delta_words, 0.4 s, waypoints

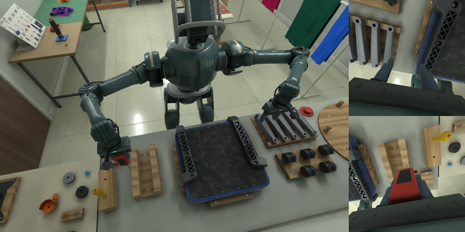R -238 672 269, 0 100 -1, -97 -1 -25, 42. L 463 746 499, 0 100 0, -98 0 -19, 60. Base. Camera 968, -2 82 58, 100 3 0

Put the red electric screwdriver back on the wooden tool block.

R up 1 close 10 L right 0 B499436500
